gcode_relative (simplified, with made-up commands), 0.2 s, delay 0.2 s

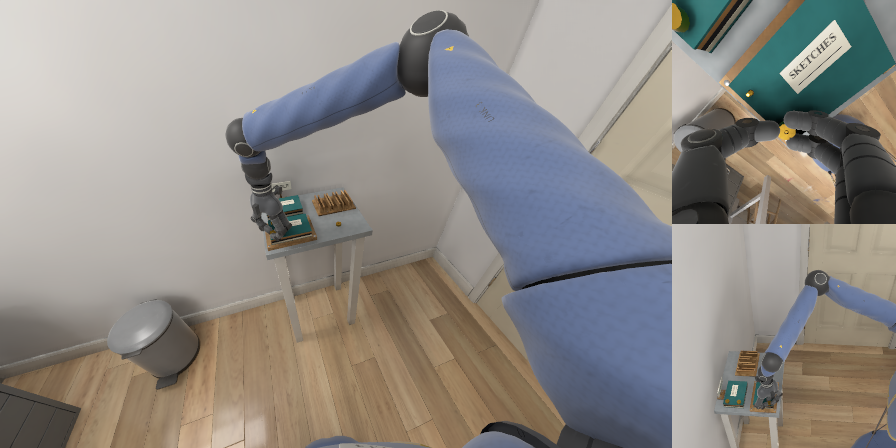R 753 133 41, 0 0 -100, -58 -82 0, 5, tips 0 -16 157, 15 9 157, -15 14 159. Base. Camera 141 -13 589, 75 -10 -65, -13 -99 0

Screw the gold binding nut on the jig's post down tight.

G91 G1 X0.0 Y0.0 Z0.0 A0.0 B0.0 C0.0 S22.0
M100 (thumb) 0.0 -6.4 0.7
M100 (index) 0.0 9.1 1.5
M100 (middle) 0.0 7.8 0.4
